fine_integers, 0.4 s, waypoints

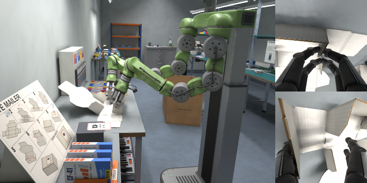R 587 -225 46, 12 40 -91, 4 91 41, 126, tips 18 -77 145, 18 74 146, -18 74 146, -18 -75 146. L 572 16 70, 41 -3 -91, 4 100 -1, 0, tips 17 4 146, 18 -9 146, -18 -3 145, -18 6 145. Base. Camera 638 1260 478, -16 -95 -26, -99 16 3
58662,-22495,4589,932,29630,6329,12610,1847,-7692,14549,1842,7420,14644,-1842,7446,14618,-1842,-7536,14587,57153,1642,6994,563,27163,-234,0,1735,398,14596,1842,-860,14601,-1842,-349,14548,-1842,613,14531,0,0,0

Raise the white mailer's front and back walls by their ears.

58678,-22040,5278,953,29606,6502,12610,1849,-7176,14756,1842,7362,14632,-1842,7432,14608,-1842,-7275,14731,56967,1689,6165,529,27203,-192,0,1849,-1939,13221,1642,2539,12501,-1842,2707,12471,-1842,-2426,12570,1,8,2
